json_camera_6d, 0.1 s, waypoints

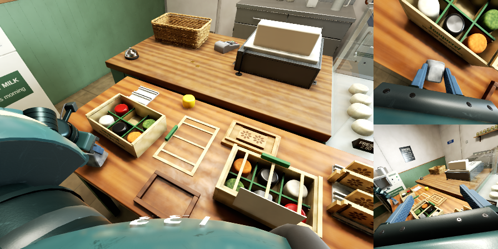R 472 96 173, -36 -62 70, 93 -22 28, 110. L -300 80 579, 7 38 92, 98 14 -14, 39. Base. Head 30 46. Camera 1399, 0 -70 -72
{"right": {"position": [0.472, 0.096, 0.173], "rotation": [0.020, -0.752, -0.659, 0.933, -0.222, 0.282], "gripper": 0.110}, "left": {"position": [-0.300, 0.080, 0.579], "rotation": [0.182, -0.913, 0.365, 0.981, 0.141, -0.136], "gripper": 0.039}, "base": [0.000, 0.000, 0.000], "head": [0.522, 0.802]}

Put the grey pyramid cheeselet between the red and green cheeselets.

{"right": {"position": [0.473, 0.097, 0.172], "rotation": [0.020, -0.752, -0.659, 0.933, -0.222, 0.282], "gripper": 0.110}, "left": {"position": [-0.292, 0.039, 0.558], "rotation": [0.186, -0.912, 0.367, 0.980, 0.145, -0.136], "gripper": 0.036}, "base": [0.000, -0.001, 0.001], "head": [0.522, 0.801]}
